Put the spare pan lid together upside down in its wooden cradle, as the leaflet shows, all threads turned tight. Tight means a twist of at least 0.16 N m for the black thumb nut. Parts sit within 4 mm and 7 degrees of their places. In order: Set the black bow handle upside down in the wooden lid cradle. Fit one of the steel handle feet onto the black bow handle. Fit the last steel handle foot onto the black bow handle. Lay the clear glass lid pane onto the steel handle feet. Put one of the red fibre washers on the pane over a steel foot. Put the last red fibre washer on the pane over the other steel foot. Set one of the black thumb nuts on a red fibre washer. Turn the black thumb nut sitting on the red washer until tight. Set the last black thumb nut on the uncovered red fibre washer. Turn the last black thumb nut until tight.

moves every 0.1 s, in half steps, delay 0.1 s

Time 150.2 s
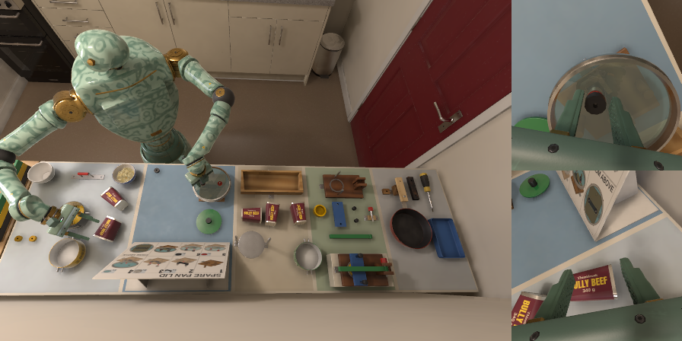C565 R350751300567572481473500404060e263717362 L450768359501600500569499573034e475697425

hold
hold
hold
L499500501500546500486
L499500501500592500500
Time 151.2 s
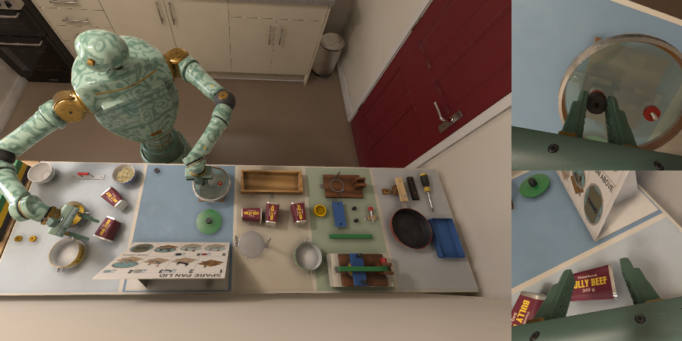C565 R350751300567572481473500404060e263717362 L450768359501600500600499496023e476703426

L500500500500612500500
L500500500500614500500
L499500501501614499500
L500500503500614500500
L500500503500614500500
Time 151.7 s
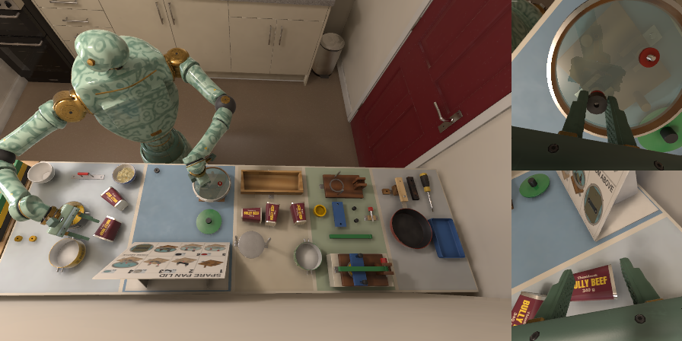C565 R350751300567572481473500404060e263717362 L450768359501600500548500412023e476710426

L500500503500614500500
L500500503500614500500
L499500501500612500500
L499500501501612499500
L500500503501614499500
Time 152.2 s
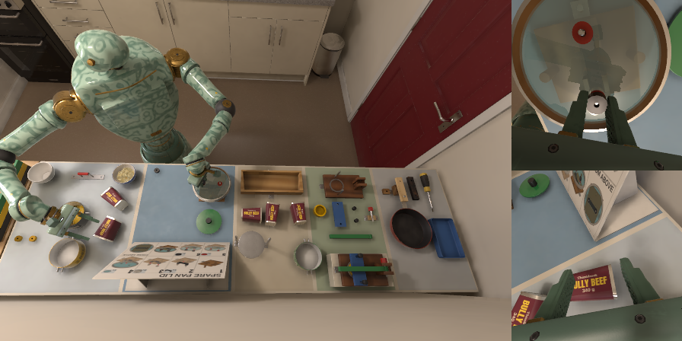C565 R350751300567572481473500404060e263717362 L450768358501600499449500414023e476717426

L499498501500482500500
hold
L501498501
hold
hold
L501500501500528500500
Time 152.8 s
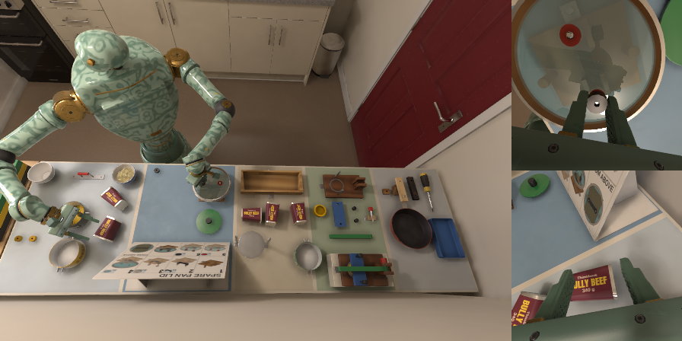C565 R350751300567572481473500404060e263717362 L449768358501600499447500415023e475718426

L501500501500554500500
L500498500500546500500
hold
hold
hold
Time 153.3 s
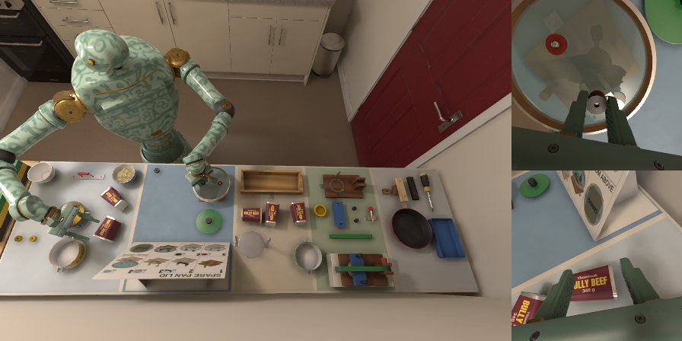C565 R350751300567572481473500404060e263717362 L450768358501600500427500432024e475719426

L501498501500500500516
hold
hold
hold
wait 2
L493480504497514500500
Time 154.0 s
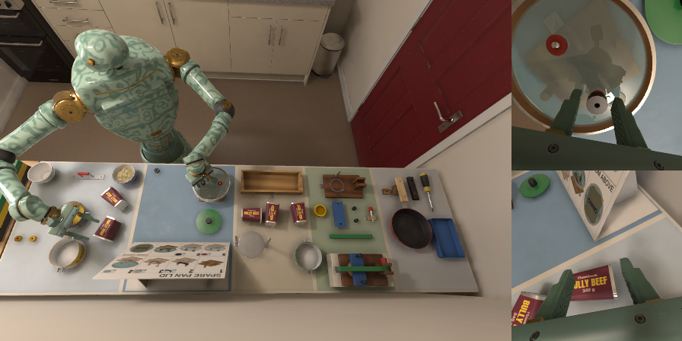C565 R350751300567572481473500404060e263717362 L450768358501600500427500432040e475719426

L478462509494528503500
L448458518484534507500
L420464528473538509500
L404472535469538510500
L401480538469540507508
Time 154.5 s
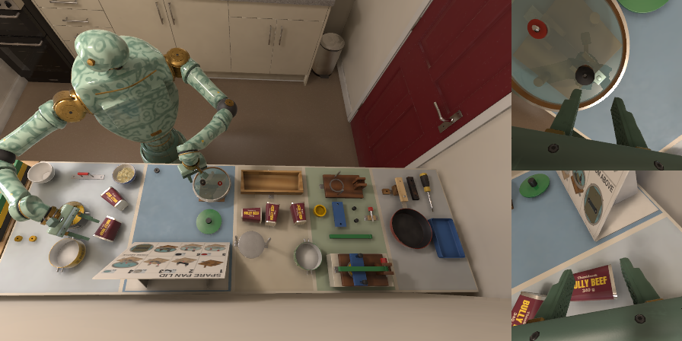C565 R350751300567572481473500404060e263717362 L440760362496599489413491451040e478719429

L414488531472538505500
L430492525477536502500
L451498518483534499500e490532504
L464502514485534495500e490532504
L451510518480534497500e487544509
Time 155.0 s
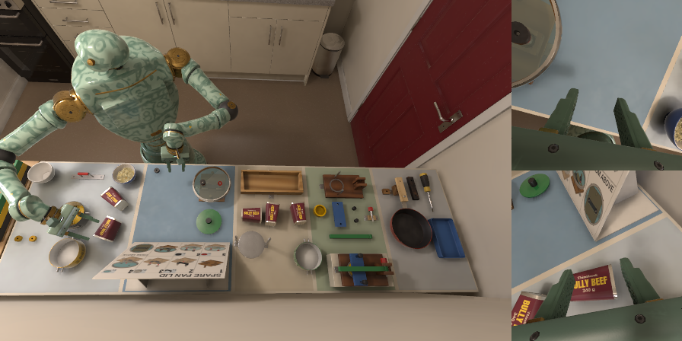C565 R350751300567572481473500404060e263717362 L419757369486594469403481487048e478728433

L430520525472534499500e480564513
L417538528465536500500e471586527
L416552530462536500500
L420560528460534499500
L428562526462532497500
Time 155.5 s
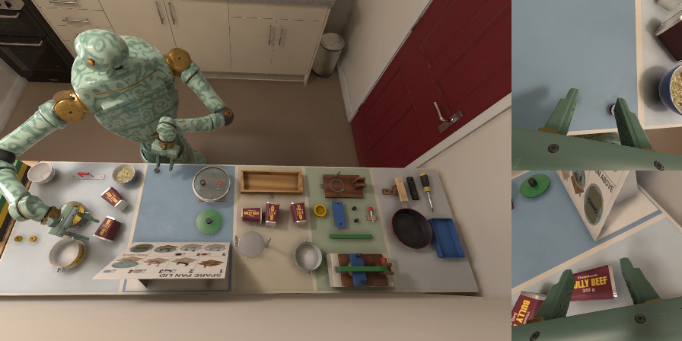C565 R350751300567572481473500404060e263717362 L402764375475584451404485523048e472746438

L446552521466530493500
L464538514473526489500
L481520506485516492500
L494506503
hold
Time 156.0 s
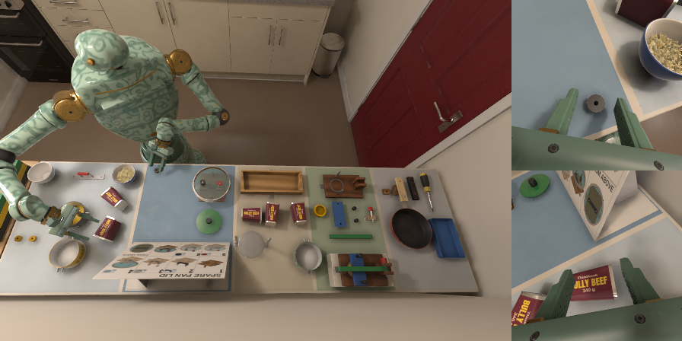C565 R350751300567572481473500404060e263717362 L389776379466571438412500548048e466760449

hold
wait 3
L501500499
hold
hold
hold
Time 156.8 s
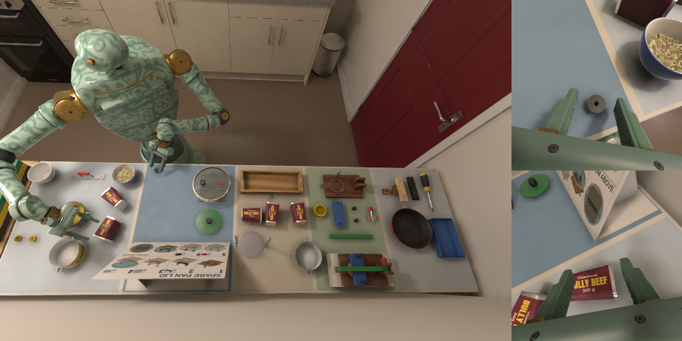C565 R350751300567572481473500404060e263717362 L389776379466571438412499548048e466760449

L496510498500500500490
L492520494
L493524496
L497522497
L500512500497500500500
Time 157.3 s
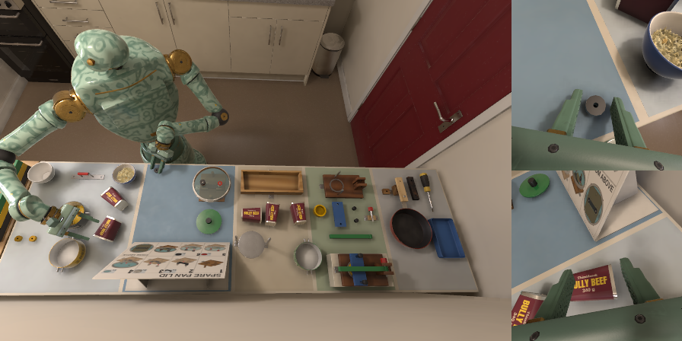C565 R350751300567572481473500404060e263717362 L388780378466571438412499548038e465761449

hold
hold
L500500500500500500482
hold
hold
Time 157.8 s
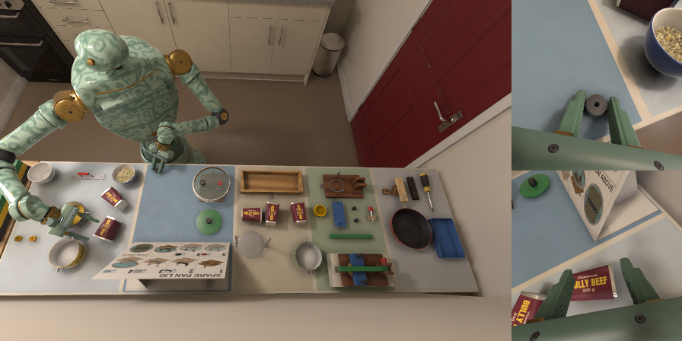C565 R350751300567572481473500404060e263717362 L388781378466570438412500548024e465761451

hold
hold
L500500503500500500494
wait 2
L500500500
L501496499
L506478497501498499500
